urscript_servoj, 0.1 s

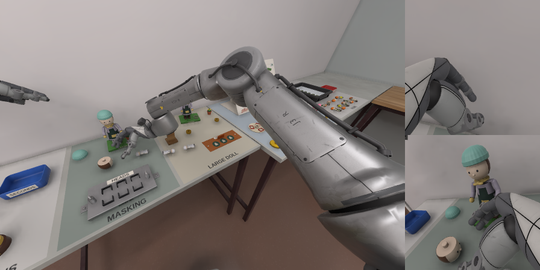R joints 109 14 -113 69 -142 -18 -35, 596 278 52, -46 67 -58, 82 57 0, 67, tips 12 9 134, 26 93 135, 6 93 135, -11 44 72. L joints 67 109 -68 120 58 -29 123, 650 468 270, 58 -59 -57, -71 -70 1, 12, tips 15 -31 134, 17 -71 136, 7 -47 80, -10 -44 71. Torso joints 552. Base. Camera 140 -8 463, 77 -10 -62, -13 -99 0
servoj([1.9062, 0.2484, -1.9791, 1.2007, -2.4796, -0.3182, -0.6133]) # right
rq_move(90) # right
set_thumb([0.012, 0.009, 0.134]) # right
set_index([0.026, 0.093, 0.135]) # right
set_middle([0.006, 0.093, 0.135]) # right
set_ring([-0.011, 0.044, 0.072]) # right
servoj([1.1720, 1.8966, -1.1783, 2.0864, 1.0081, -0.5138, 2.1452]) # left
rq_move(225) # left
set_thumb([0.015, -0.031, 0.134]) # left
set_index([0.017, -0.071, 0.136]) # left
set_middle([0.007, -0.047, 0.080]) # left
set_ring([-0.010, -0.044, 0.071]) # left
set_torso([0.552])
set_base([0.000, 0.000, 0.0000])

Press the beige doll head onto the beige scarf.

servoj([1.9010, 0.2407, -1.9746, 1.1927, -2.4846, -0.3311, -0.6172]) # right
rq_move(91) # right
set_index([0.026, 0.092, 0.135]) # right
set_middle([0.006, 0.092, 0.135]) # right
set_ring([-0.011, 0.043, 0.072]) # right
rq_move(224) # left
set_index([0.016, -0.071, 0.136]) # left
set_ring([-0.010, -0.043, 0.070]) # left
set_base([0.000, 0.000, -0.0003])
